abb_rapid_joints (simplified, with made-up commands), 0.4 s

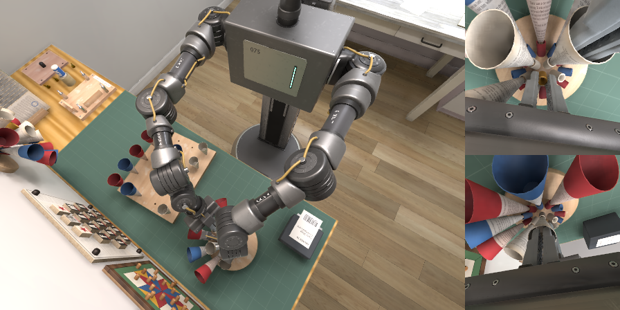R joints 88 2 -89 55 -62 9 70, 658 59 136, 13 49 -86, -97 26 0, 4. L joints 96 1 -126 46 -62 33 53, 675 125 82, 0 -10 -99, -100 -2 0, 14. Torso joints 714. Base. Camera 665 190 925, -32 -25 -91, -49 87 -7
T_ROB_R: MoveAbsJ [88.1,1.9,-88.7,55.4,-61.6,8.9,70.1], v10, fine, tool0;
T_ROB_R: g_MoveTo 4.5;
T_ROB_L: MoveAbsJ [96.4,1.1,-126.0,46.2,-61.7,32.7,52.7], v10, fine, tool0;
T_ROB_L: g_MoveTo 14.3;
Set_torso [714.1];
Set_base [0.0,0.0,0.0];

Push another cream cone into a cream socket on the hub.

T_ROB_R: MoveAbsJ [87.3,0.2,-89.6,52.5,-60.7,9.5,68.9], v30, fine, tool0;
T_ROB_R: g_MoveTo 8.0;
T_ROB_L: MoveAbsJ [96.2,0.7,-126.6,45.1,-61.5,33.6,52.0], v20, fine, tool0;
T_ROB_L: g_MoveTo 9.9;
